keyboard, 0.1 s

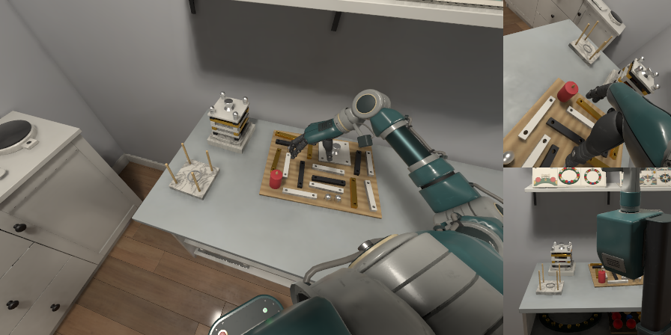R 190 523 428, 1 100 -1, -99 1 16, 96, tips 15 -12 123, 24 104 125, 6 106 125, -10 40 66, -22 40 60. Base. Head -26 54. Camera 672, 0 81 59, 100 0 0

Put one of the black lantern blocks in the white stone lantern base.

> f3 x16 thumb 0 4 0 index 0 -3 0 middle 0 -3 0
